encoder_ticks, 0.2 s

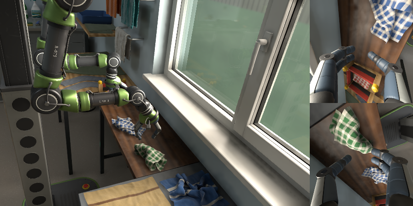R joints 1 -23 113 -11 -51 -156, 387 -232 122, 3 8 -100, -94 34 0, 47, tips 0 -33 146, 12 32 147, -12 31 147. L joints -17 -18 114 3 -103 16, 389 142 143, 53 -2 -85, -85 0 -53, 30, tips 0 24 146, 12 -23 146, -12 -23 146. Torso joints 779. Base. Camera -38 -1076 822, 41 77 -48, 90 -42 10
2061,1791,3333,1925,1465,278,47,0,-33,146,12,32,147,-12,31,147,1859,1838,3348,2083,871,2235,30,0,24,146,12,-23,146,-12,-23,146,779,0,0,2048

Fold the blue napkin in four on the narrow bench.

2061,1791,3333,1924,1465,279,47,0,-33,146,12,32,147,-12,31,147,1936,1815,3362,2067,876,2159,30,0,25,146,12,-23,146,-12,-24,146,779,0,0,2048
